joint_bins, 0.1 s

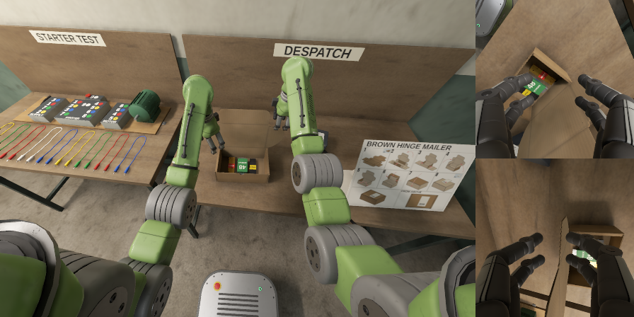R joints -5 37 46 33 46 -130 -128, 700 -145 1049, 23 1 -97, -97 1 -23, 31, tips 18 -24 147, 18 24 147, -18 24 147, -18 -23 146. L joints -8 7 71 46 63 -154 -68, 585 134 1033, 16 0 -99, 75 65 13, 63, tips 19 40 147, 18 -39 146, -18 -40 147, -18 40 147. Torso joints 720. Base. Camera 108 4 1559, 61 3 -80, 5 -100 0

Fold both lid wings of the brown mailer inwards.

128 128 128 128 128 128 128 64 128 128 128 128 128 128 128 128 128 128 128 128 131 149 102 134 123 136 93 127 128 128 128 128 128 128 128 128 128 128 128 128 128 128 128 128
